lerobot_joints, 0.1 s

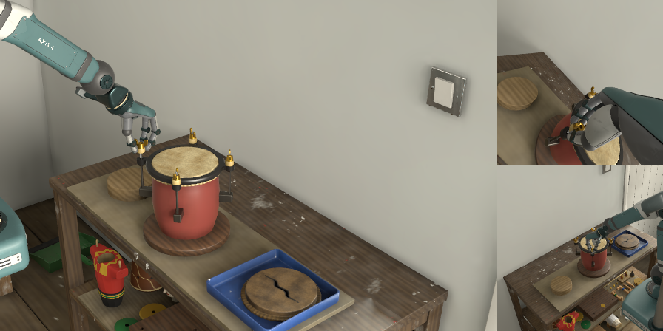R joints -5 -1 133 12 0, 491 55 248, 0 0 -100, 100 10 0, 12, tips 15 31 124, 24 56 125, 6 60 125. Torso joints 619. Base. Camera -288 -1314 1029, 56 68 -47, 78 -62 2
{"j1.pos": -5.3, "j2.pos": -1.1, "j3.pos": 132.5, "j4.pos": 11.6, "j5.pos": -0.2, "grip.pos": 13, "thumb_x.pos": 15.2, "thumb_y.pos": 30.8, "thumb_z.pos": 124.3, "index_x.pos": 24.4, "index_y.pos": 56.5, "index_z.pos": 125.4, "middle_x.pos": 6.1, "middle_y.pos": 59.6, "middle_z.pos": 125.1, "t1.pos": 619.4, "forward.pos": 0.0, "left.pos": 0.0, "turn_left.pos": 0.0}

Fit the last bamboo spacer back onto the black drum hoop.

{"j1.pos": -5.3, "j2.pos": -0.5, "j3.pos": 132.9, "j4.pos": 10.6, "j5.pos": -0.2, "grip.pos": 0, "thumb_x.pos": 16.3, "thumb_y.pos": 40.5, "thumb_z.pos": 121.4, "index_x.pos": 23.5, "index_y.pos": 52.7, "index_z.pos": 124.4, "middle_x.pos": 6.5, "middle_y.pos": 55.5, "middle_z.pos": 123.7, "t1.pos": 619.4, "forward.pos": 0.1, "left.pos": 0.0, "turn_left.pos": 0.0}
